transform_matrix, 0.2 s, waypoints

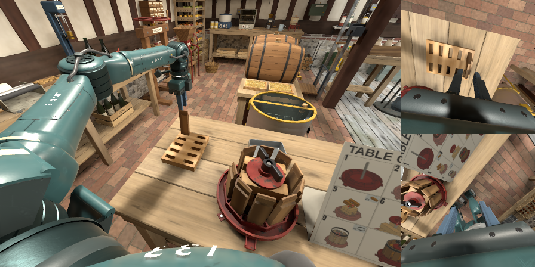R 297 -249 369, -1 -1 -100, -46 -89 1, 52. L 587 392 191, 0 -1 -100, 99 15 0, 26. Base. Head 29 40. Camera 104 40 531, 67 37 -64, 48 -88 0
right matrix: 0.887 -0.461 -0.008 0.297 -0.461 -0.887 -0.010 -0.249 -0.002 0.012 -1.000 0.369; gripper: 0.052
left matrix: -0.152 0.988 0.001 0.587 0.988 0.152 -0.009 0.392 -0.009 0.000 -1.000 0.191; gripper: 0.026
base: 0.000 0.000 0.000
head: 0.498 0.701

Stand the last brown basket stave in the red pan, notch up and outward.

right matrix: 0.888 -0.461 -0.008 0.297 -0.461 -0.887 -0.010 -0.249 -0.002 0.013 -1.000 0.369
left matrix: -0.153 0.988 -0.004 0.586 0.988 0.153 -0.001 0.392 0.000 -0.004 -1.000 0.165
